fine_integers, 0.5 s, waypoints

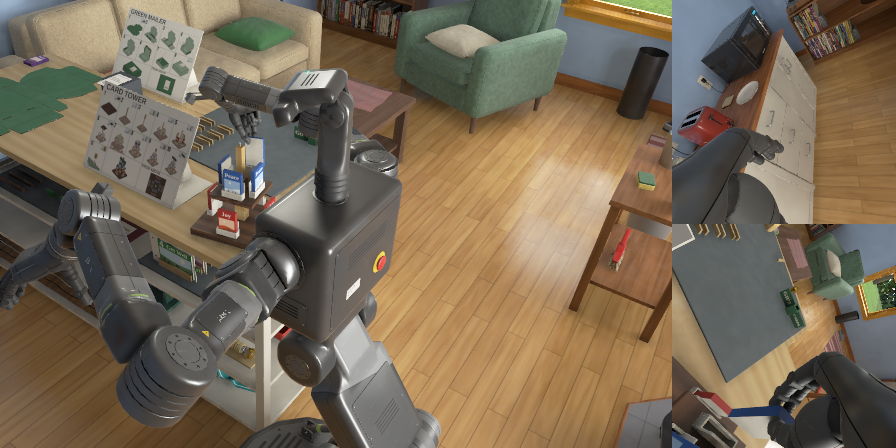R 541 -423 257, -42 0 -91, 27 -95 -12, 7, tips 15 33 124, 24 55 126, 6 56 125, -10 43 55, -22 42 51. L 277 429 416, 0 0 -100, -86 -51 0, 96, tips 15 12 123, 21 -106 124, 4 -106 125, -13 -107 122, -28 -104 102. Base. Camera -503 835 1183, 40 -69 -60, -84 -54 7
54093,-42267,25654,-29739,-4542,6489,741,1535,3326,12413,2438,5544,12588,629,5590,12536,-988,4286,5548,-2188,4171,5100,27652,42857,41572,-27254,15616,-37,9600,1503,1200,12308,2110,-10566,12424,402,-10620,12530,-1255,-10690,12154,-2815,-10436,10222,0,0,0

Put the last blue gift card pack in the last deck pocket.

54571,-40056,25854,-29655,-3427,6551,0,1748,4539,12030,2228,4753,12324,597,5108,12335,-999,4310,5515,-2074,3990,5255,27652,42857,41572,-27212,15744,-50,9600,1502,1199,12308,2111,-10566,12424,402,-10619,12530,-1256,-10691,12154,-2815,-10436,10223,16,49,-3
